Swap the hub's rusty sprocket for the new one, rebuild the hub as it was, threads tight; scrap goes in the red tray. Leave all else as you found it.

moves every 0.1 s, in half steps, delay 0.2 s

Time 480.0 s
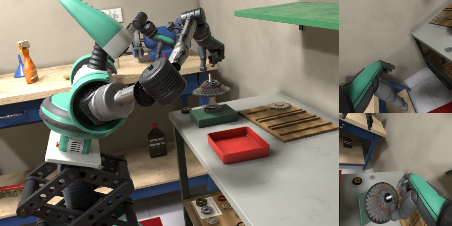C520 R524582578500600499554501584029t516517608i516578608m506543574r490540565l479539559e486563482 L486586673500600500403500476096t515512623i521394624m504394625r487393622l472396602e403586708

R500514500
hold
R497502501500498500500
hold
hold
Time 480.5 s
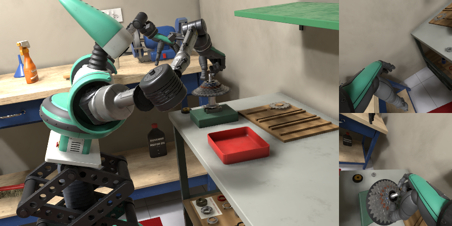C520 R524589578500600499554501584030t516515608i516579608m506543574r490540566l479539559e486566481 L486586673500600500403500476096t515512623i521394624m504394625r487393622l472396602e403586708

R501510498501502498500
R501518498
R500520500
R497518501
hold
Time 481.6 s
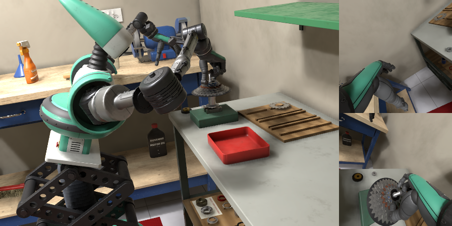C520 R524592578501600500554500584029t516516608i516578608m506543574r490540566l479539559e486568480 L486586673500600500403500476096t515512623i521394624m504394625r487393622l472396602e403586708

Rt500504499i500496499m500500499r500501499l500500499
Rt500505499i501495499m500500497r500500497l501500497
R499500502
R499494502m500500497r500500497
R497484501m501500497r500500497l500500498e496484502
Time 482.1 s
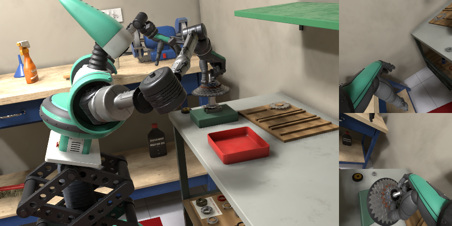C520 R524592578501600500554500584027t517517607i516577608m506544573r490540564l479539558e486568480 L486586673500600500403500476096t515512623i521394624m504394625r487393622l472396602e403586708

R496472500i500495498m501500497r500500497l500500498
R496462500m500500497r500500497l500500498
R497454501m500500497l500501498
R500448500
R497450501m500500497r500501498l500501498
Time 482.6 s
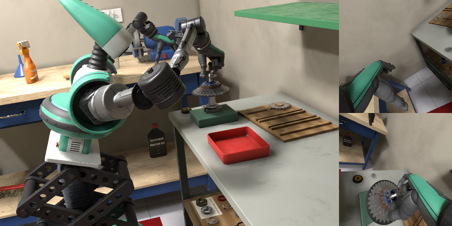C520 R523586578501600500554500584027t516517607i516577608m506544568r490540560l479539555e486565481 L485586673500600500403500476096t515512623i521394624m504394625r487393622l472396602e403586708

R497464501
R498482499
Rm500501499r499502499l500501499
hold
hold
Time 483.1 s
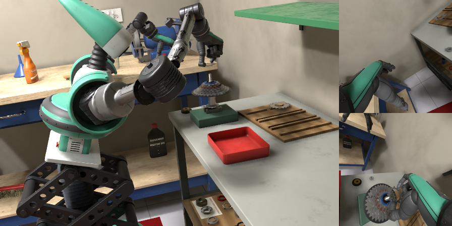C520 R523576578501600499554500584027t516517607i516577608m506544565r491541558l479541552e486561483 L486586673500600500403500476096t515512623i521394624m504394625r487393622l472396602e403586708

R503502479
R506504455
R508504423
R509504403e455526443
R511502391
R512502389
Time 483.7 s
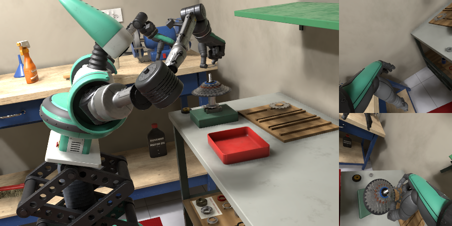C520 R524577570501600500554500584028t516517607i516577608m506545564r490542557l478541552e483565478 L486586673500600500403500476096t515512623i521394624m504394625r487393622l472396602e403586708

R513502387
R512504386
R512504386
R512504386
R513504387
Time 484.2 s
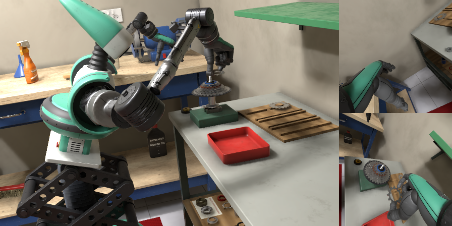C520 R527577541501600500554499584028t516517607i516577608m506545564r490542557l478541552e470574465 L486586673500600500403500476096t515512623i521394624m504394625r487393622l472396602e404586708

R513504387
R512502389
R511502388
R512504386
R512506386
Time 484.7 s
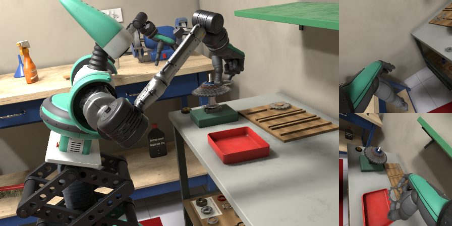C520 R530577512501600500554499584028t516517607i516577608m506545564r490542557l478541552e460580459 L486586673500600500403500476096t515512623i521394624m504394625r487393622l472396602e404586708

R512508389
R513514392
R511534399
R510560413
R506588439
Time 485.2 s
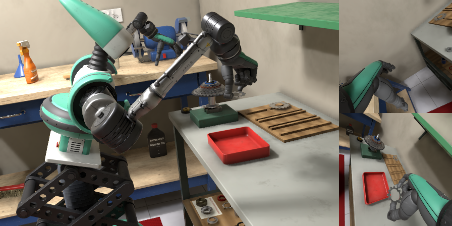C520 R533579483501600500553499584028t516517607i516577608m506545564r490542557l478541552e457582458 L486586673500600500403500476096t515512623i521394624m504394625r487393622l472396602e404586708

R505602464498500499500
R502612485e459528490 Le505502499
R500614496e459526490
R500614500e465524493 Le504500498
R500608500e471514494
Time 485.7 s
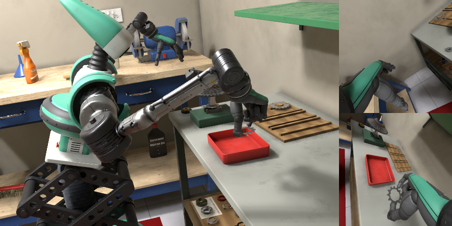C520 R534600469501600500553500585028t516517607i516577608m506545564r490542557l478541552e449586455 L486586673500600500403500476096t515512623i521394624m504394625r487393622l472396602e404586708

R499592502e479510497
R499574502e485508498
R499550502e491506499
R500530500t499504499i500496499
R500514500t500501500i500499500
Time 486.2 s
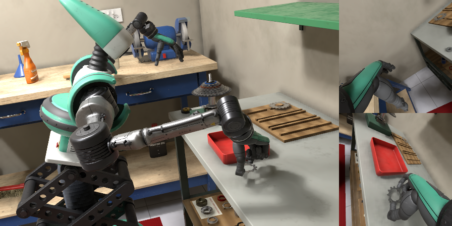C520 R534625469501600500553500585028t516517607i516577608m506545564r490542557l478541552e443590454 L485586673500600500403500476096t515512623i521394624m504394625r487393622l472396602e404586708

Rt500499500i500501500
Rt500498500
Rt500497501i500502501
Rt499497502i499504502
Rt499497503i499504503
Rt500497503
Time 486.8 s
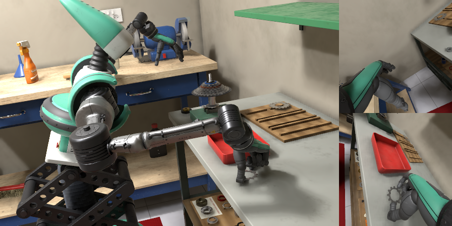C520 R534629469501600500553500585029t516516607i516577608m506545564r490542557l478541552e442591454 L486586673500600500403500476096t515512623i521394624m504394625r487393622l472396602e404587708

R499506497t500496502i499503502
Ri499503502
hold
Rt501496501
hold
R501506498t501501498i501499498m500499510r500498509l501498508
R501492498t501505497i501496497
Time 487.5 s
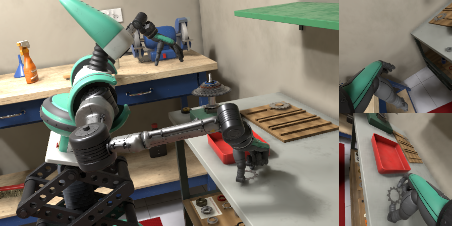C520 R534628469501600500553499585033t515514609i515580610m506545564r490542557l478541552e442591454 L485586673500600500403500476096t515512623i521394624m504394625r487393622l472396602e404587708

R501470498
R500436500t500502500i500499500
R497416501t500505499i501496499m500500498r500500498l500500498
R497400501t500501500i500499500m500500501r501500500l500499500
R500390500t500504499i500496499m500500499r500500499l500500499
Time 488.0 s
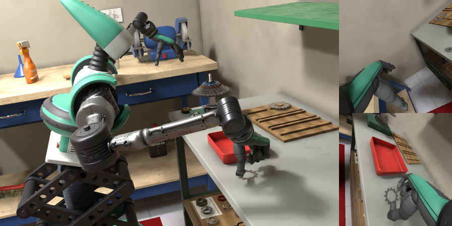C520 R535622469501600500553500585027t516518607i516576608m506544574r490540566l479539560e443590454 L486586673500600500403500476096t515512623i521394624m504394625r487393622l472396602e404587708

R502386501502500501500t500499500i500501500m500500501r500500501l500500501
R499386506501500503500
R497392521i500501500m500500501r500500501
R494400541e540466515
R493426570
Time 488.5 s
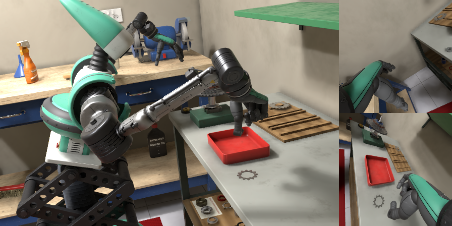C520 R534594469501600500554499584024t516520606i517575607m506543574r490540565l478539559e452585456 L486586673500600500403500476096t515512623i521394624m504394625r487393622l472396602e404587708

R488450595
R486480610501500503500
R487492616
R489502617
R487502616
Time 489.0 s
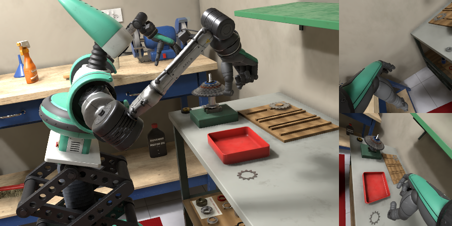C520 R532576488500600500554500584025t516519607i516575607m506543574r490540566l478539559e458580458 L485586673500600500403500476096t515512623i521394624m504394625r487393622l472396602e403585707

R487500616e517484510 Le504500500
R487500616e522478513 Le511506502
R486498617
R486502615502498501500
R487500616
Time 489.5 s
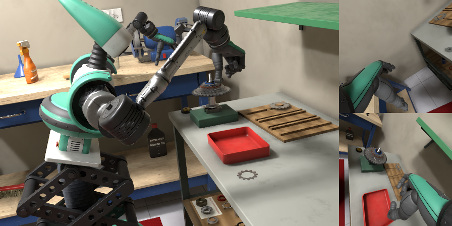C520 R530576518500600500554500584025t516519607i516575607m506544574r490540566l478539559e463577460 L486586673500600500403500476096t515512623i521394624m504394625r487393622l472396602e403586707

R486500615
R486500617503500499500e543466537
R487500616e545464543
R487500616e547462551
R487502613502500501500e546464555
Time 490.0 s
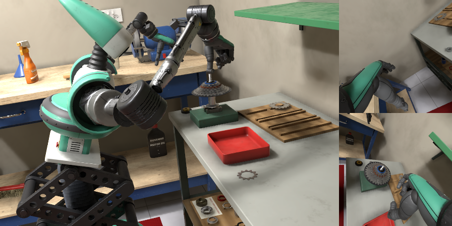C520 R526575548499600500553500585025t516519607i516575607m506544574r490540566l478539559e474571468 L486586673500600500403500476096t515512623i521394624m504394625r487393622l472396602e404586708

R487508604
R489516589
R495540555
R499560521
R503564499
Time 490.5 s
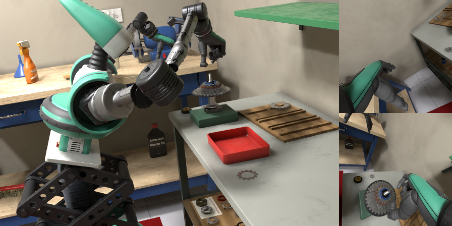C520 R524577575498600501553500585025t516519607i516575607m506544574r490540566l478539559e485563482 L486586673500600500403500476096t515512623i521394624m504394625r487393622l472396602e404586708

R502556497e495518485
R500534500e495504492
R500514500
hold
hold
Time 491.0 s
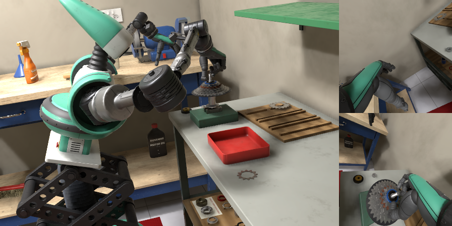C520 R524590578498600501553500585025t516519607i516575607m506544574r490540566l478539559e486567480 L486587673500600500403500476096t515512623i521394624m504394625r487393622l472396602e404587708

R498512499
R498520499
R498522499
R500516500
R500510500
